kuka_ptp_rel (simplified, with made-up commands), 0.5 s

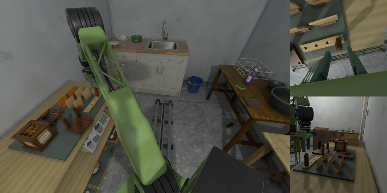R joints 15 45 88 0 47 -46, 922 -228 147, 0 0 -100, 51 -86 0, 46. Torso joints 636. Base. Camera -3 131 767, 51 -57 -64, -74 -67 0

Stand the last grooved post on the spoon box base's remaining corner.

PTP_REL {A1 0.07, A2 0.28, A3 -0.09, A4 0.01, A5 -0.17, A6 -0.07}
